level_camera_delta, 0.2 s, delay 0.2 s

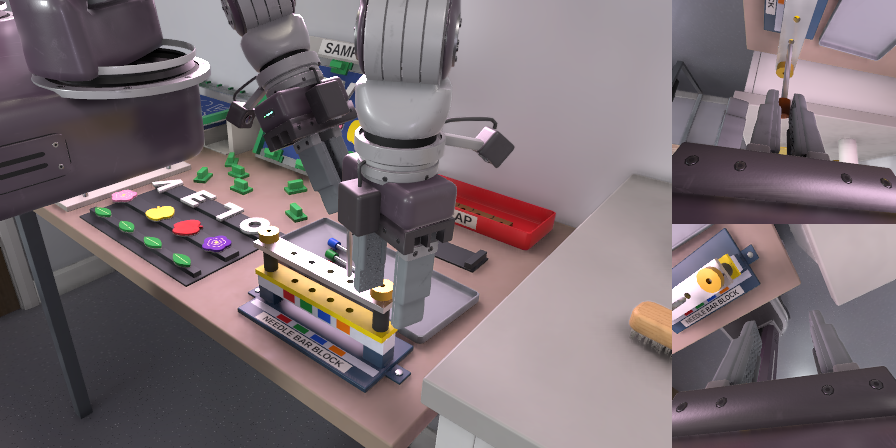R 49 291 404, -1 100 1, 50 1 -87, 50. L 9 257 532, 40 84 -36, 66 0 75, 13. Base. Camera 1239, 0 48 88, 100 -1 0

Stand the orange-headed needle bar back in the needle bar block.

R500500500 L501511501500500500495 B500500500
